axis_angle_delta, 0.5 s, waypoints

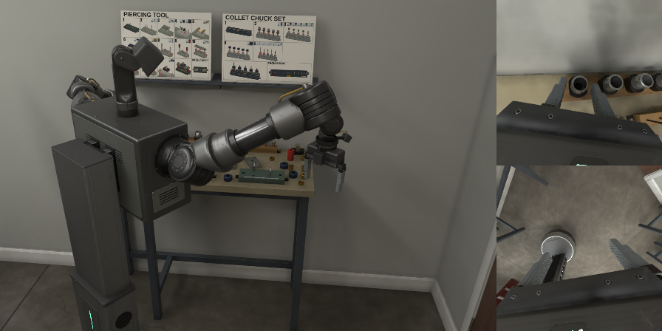R 453 -443 317, 0 0 -100, 0 -100 0, 110. L 593 746 98, 62 26 -74, 39 -92 0, 46. Base. Camera -645 -1126 1032, 65 60 -46, 68 -73 1

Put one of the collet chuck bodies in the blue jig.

right position: 0.0 0.0 0.0
left position: 0.9 0.3 -1.0; rotation: 1.00 0.05 0.02 0.5
base: 0.0 0.0 0.0
